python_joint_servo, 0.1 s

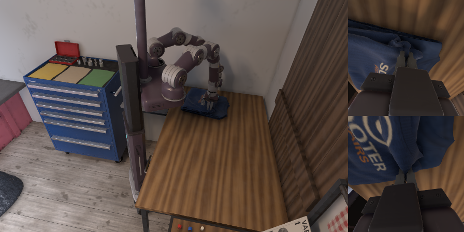R joints -29 65 19 80 1 16 -27, 420 13 881, 0 0 -100, 82 -58 -1, 10. L joints 0 68 32 44 0 36 55, 546 188 880, -1 0 -100, 82 -58 -1, 10. Torso joints 884. Base. Camera -278 -1122 1865, 27 72 -64, 95 -32 3
right.servo_j([-0.510, 1.132, 0.336, 1.401, 0.018, 0.272, -0.466])
right.gripper.move(0.010)
left.servo_j([-0.004, 1.194, 0.551, 0.769, -0.001, 0.633, 0.958])
left.gripper.move(0.010)
torso.move(0.884)
base.move(0.000, 0.000, 0.000)

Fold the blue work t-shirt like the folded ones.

right.servo_j([-0.504, 1.158, 0.334, 1.378, 0.012, 0.269, -0.467])
right.gripper.move(0.006)
left.servo_j([-0.006, 1.236, 0.531, 0.738, 0.000, 0.638, 0.961])
left.gripper.move(0.007)
